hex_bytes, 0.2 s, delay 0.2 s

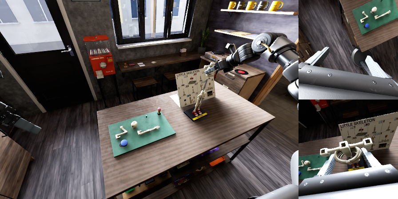R 394 328 691, -33 71 62, 89 1 46, 76. L -394 288 229, 7 96 25, 97 0 -26, 110. Base. Camera 730, 0 63 78, 100 0 0

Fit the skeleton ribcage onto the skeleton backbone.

7CA80A83A800800800658800800800800800800000800800800
